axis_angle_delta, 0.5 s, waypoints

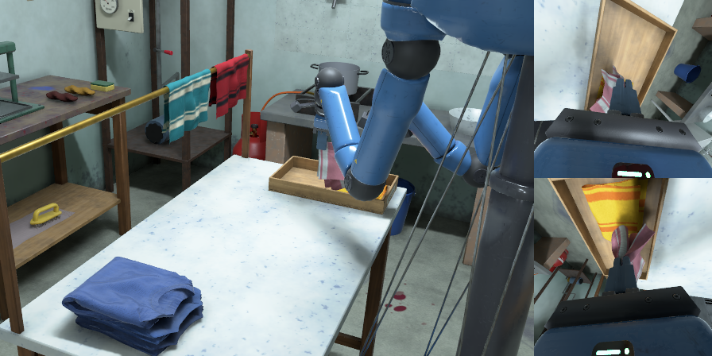R 403 -45 165, 43 -1 -90, -51 82 -26, 3. L 494 26 167, 25 -23 -94, 55 -77 33, 2. Base. Camera -673 1220 759, 70 -59 -39, -63 -78 5

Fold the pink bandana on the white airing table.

right position: -0.2 0.0 0.0; rotation: -0.76 0.55 -0.34 0.1; gripper: 0.0
left position: -0.2 -0.1 -0.1; rotation: -0.77 -0.38 0.51 0.3; gripper: 0.0
base: 0.0 0.0 0.0
